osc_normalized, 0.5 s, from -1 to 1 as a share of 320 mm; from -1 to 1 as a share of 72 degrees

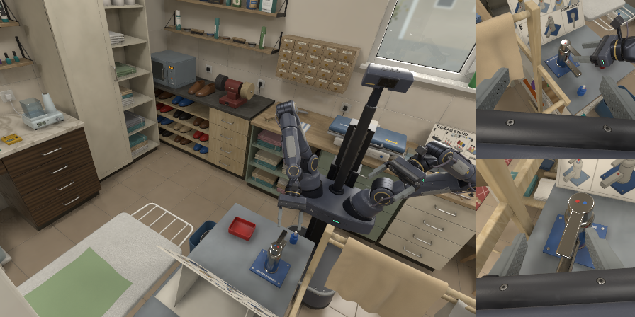R 536 -112 186, 74 30 -60, 37 -93 -1, 70. L 391 139 428, 65 -54 -53, -64 -77 0, 110. Base. Camera 1275 0 993, -73 -37 -58, -51 86 9

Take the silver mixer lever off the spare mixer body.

[0.198, -0.046, 0.012, -0.007, 0.011, -0.035, -0.27, 0.000, -0.001, 0.000, 0.000, 0.000, 0.000, -1.00, 0.000, 0.000, 0.000]
